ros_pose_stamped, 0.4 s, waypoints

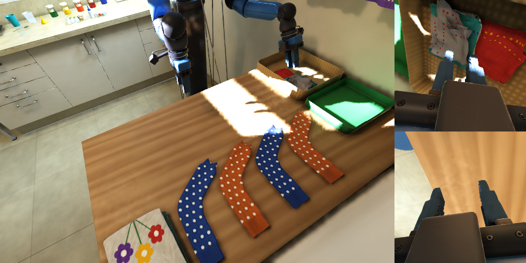R 405 -266 150, 1 0 -100, 100 -2 1, 54. L 449 274 82, 51 3 -86, -86 -4 -51, 22. Base. Camera 997 -445 601, -60 21 -77, 43 90 -8
right_pose: {position: {x: 0.4050, y: -0.2657, z: 0.1502}, orientation: {x: 0.713, y: 0.702, z: 0.002, w: 0.003}}
right_gripper: {position: 0.0539}
left_pose: {position: {x: 0.4488, y: 0.2741, z: 0.0817}, orientation: {x: -0.698, y: 0.665, z: -0.181, w: 0.193}}
left_gripper: {position: 0.0224}
base: {forward: 0.0000, left: 0.0000, turn_left: 0.000}

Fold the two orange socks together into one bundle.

right_pose: {position: {x: 0.4053, y: -0.2658, z: 0.1501}, orientation: {x: 0.713, y: 0.702, z: 0.002, w: 0.003}}
left_pose: {position: {x: 0.4507, y: 0.2471, z: 0.1508}, orientation: {x: -0.716, y: 0.687, z: -0.085, w: 0.090}}
left_gripper: {position: 0.0304}
base: {forward: 0.0000, left: 0.0001, turn_left: 0.000}
